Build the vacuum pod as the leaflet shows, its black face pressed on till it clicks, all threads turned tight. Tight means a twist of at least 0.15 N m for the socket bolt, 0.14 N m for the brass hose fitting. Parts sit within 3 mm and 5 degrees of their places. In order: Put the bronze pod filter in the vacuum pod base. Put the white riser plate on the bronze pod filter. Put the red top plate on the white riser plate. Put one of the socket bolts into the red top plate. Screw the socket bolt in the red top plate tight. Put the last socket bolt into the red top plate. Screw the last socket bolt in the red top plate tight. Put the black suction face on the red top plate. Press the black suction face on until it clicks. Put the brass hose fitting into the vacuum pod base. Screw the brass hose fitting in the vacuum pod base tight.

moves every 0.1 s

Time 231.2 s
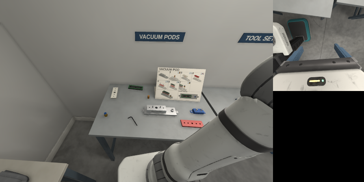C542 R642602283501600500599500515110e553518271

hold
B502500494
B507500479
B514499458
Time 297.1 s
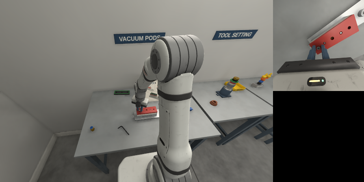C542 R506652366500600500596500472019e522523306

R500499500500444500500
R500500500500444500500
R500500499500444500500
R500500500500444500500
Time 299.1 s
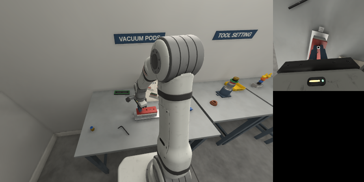C542 R506652366500600500463500593010e522523306

R499500500500555500500
R499500501499555500500
R499500501499555500500
R499500501500555500500
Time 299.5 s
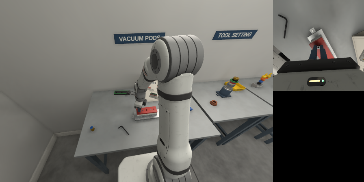C542 R506652365500600500539500592010e522523306

R499500502500555500500
R500500502500556500500
R500500502500556500500
R500500502500555499500
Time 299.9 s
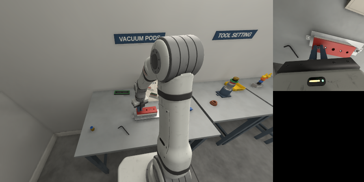C542 R506652365500600499593501536010e522523306

R500500502500555499500
R501500502501555499500
R501500502501555499500
R501500502501555499500
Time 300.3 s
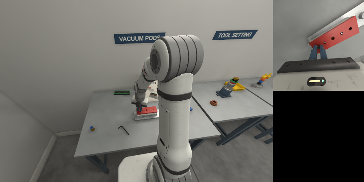C542 R505652365500600500591500460010e522523306

R502500502500554499500
R502500502500550499500
R502500502500545499500
R502500502501539499500
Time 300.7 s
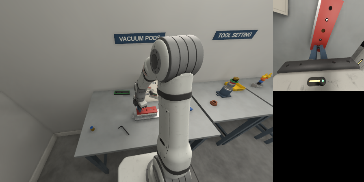C542 R505652365499600500549500413010e522523306

R502500502500533499500
R502500501500527499500
R502500501500522499500
R502500501501516499500
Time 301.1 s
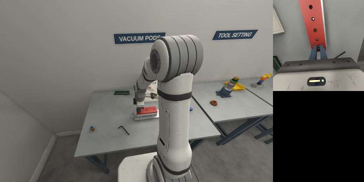C542 R505652365500600500504500400010e522523306

R502500501500511499500
R502500501500506500500
R502500501500503500500
hold
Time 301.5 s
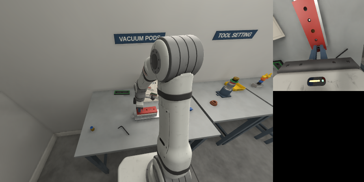C542 R505652365499600500494500400010e522523306

hold
R500500500500500500500
hold
hold
hold
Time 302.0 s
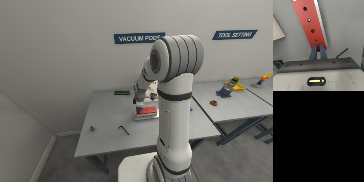C542 R505652365499600500494500400010e522523306

R500500500500500500513
hold
hold
hold
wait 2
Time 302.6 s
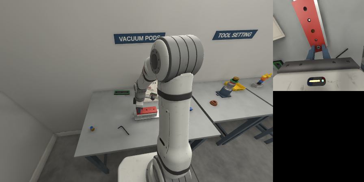C542 R505652365499600500494500400023e522523306

R502492500
R505484501500500499500
R516478503500496499503
R529477505500491500500
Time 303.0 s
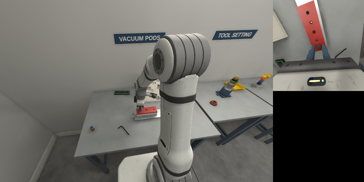C542 R508647366500600500496500400023e524522302

R546483508500482500500
R556492509500474500500
R561500510500470500500
R562503510500468500500
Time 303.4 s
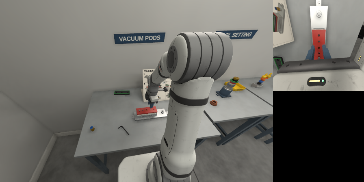C542 R529642369499600500528500404026e532521301

R563504510500468500500
R563505510500468499500
R562506510501468499500
R562506510501467499500
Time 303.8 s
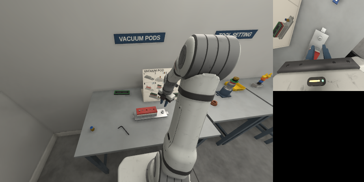C542 R555644374499600500567500426026e541523306

R563505510500467500500
R563506511500468499500
R563506511500468499500
R562506510501468499500
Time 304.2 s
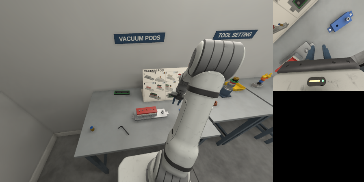C542 R581646378500600500593500464026e552528312

R562507510500468500500
R561509510500469500500
R555513509500475499500
R546516507501482499500
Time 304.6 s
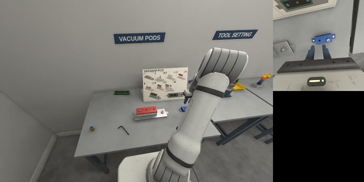C542 R606650382499600500600501505026e565536319

R529517505501490499500
R515516503
R505509502
hold
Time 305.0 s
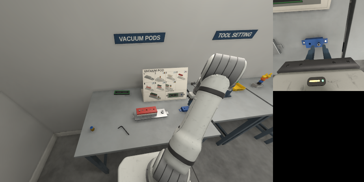C542 R614656383500600500599500514026e571541323

R500500500500500500500
hold
hold
R500504499
R500508499
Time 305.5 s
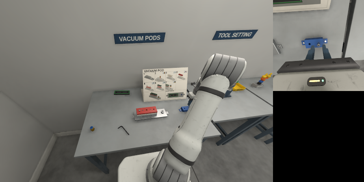C542 R614656383500600500599500514026e571541323

R500513499
R500516500
R500514500
R500510500500500500473
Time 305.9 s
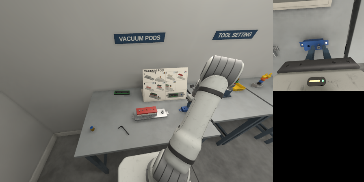C542 R614662383500600500599500514026e573543325

hold
hold
hold
hold
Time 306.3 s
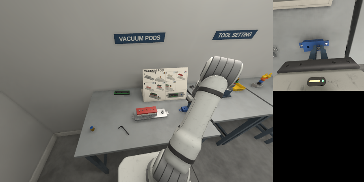C542 R614663383500600500599500514012e573544325

hold
hold
hold
R500492500
R500483500
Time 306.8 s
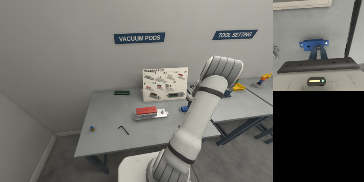C542 R614663383500600500599500514011e573543325

R497471500500498500500
R492465498500495500500
R481468497500484500500
R470475495500473500500
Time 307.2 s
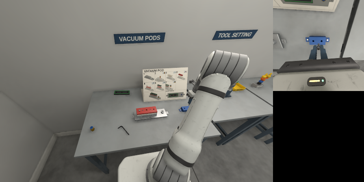C542 R609649382500600500596500530011e567537320

R464483494500467500500
R464487493500466500500
R464491494500465500500
R464493494500464500500
